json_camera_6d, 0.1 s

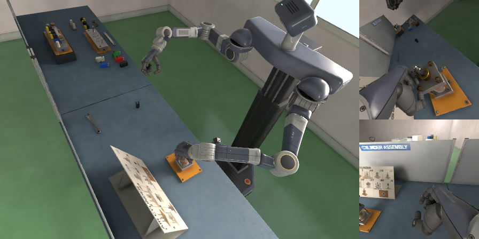R -146 -236 1248, 16 95 25, -90 25 -35, 9, tips 17 30 107, 18 64 108, 6 43 74, -10 40 66, -21 39 59. L 24 184 1137, -11 64 76, 64 63 -44, 10, tips 17 -29 106, 18 -64 108, 6 -43 72, -10 -40 64, -22 -39 57. Base. Camera 1122, 11 -64 -76
{"right": {"position": [-0.146, -0.236, 1.248], "rotation": [0.398, 0.172, -0.901, -0.902, 0.250, -0.351], "gripper": 0.009, "thumb": [0.017, 0.030, 0.107], "index": [0.018, 0.064, 0.108], "middle": [0.006, 0.043, 0.074], "ring": [-0.010, 0.040, 0.066], "little": [-0.021, 0.039, 0.059]}, "left": {"position": [0.024, 0.184, 1.137], "rotation": [0.758, -0.439, 0.483, 0.643, 0.629, -0.437], "gripper": 0.010, "thumb": [0.017, -0.029, 0.106], "index": [0.018, -0.064, 0.108], "middle": [0.006, -0.043, 0.072], "ring": [-0.010, -0.040, 0.064], "little": [-0.022, -0.039, 0.057]}, "base": [0.000, 0.000, 0.000]}

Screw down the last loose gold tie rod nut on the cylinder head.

{"right": {"position": [-0.146, -0.235, 1.248], "rotation": [0.399, 0.173, -0.900, -0.902, 0.249, -0.352], "gripper": 0.009, "thumb": [0.016, 0.030, 0.107], "index": [0.017, 0.064, 0.107], "middle": [0.006, 0.043, 0.073], "ring": [-0.010, 0.040, 0.065], "little": [-0.021, 0.039, 0.059]}, "left": {"position": [0.025, 0.183, 1.137], "rotation": [0.509, -0.619, 0.598, 0.853, 0.453, -0.257], "gripper": 0.010, "thumb": [0.017, -0.029, 0.106], "index": [0.017, -0.064, 0.108], "middle": [0.006, -0.044, 0.074], "ring": [-0.010, -0.040, 0.065], "little": [-0.022, -0.039, 0.058]}, "base": [0.000, 0.000, 0.000]}
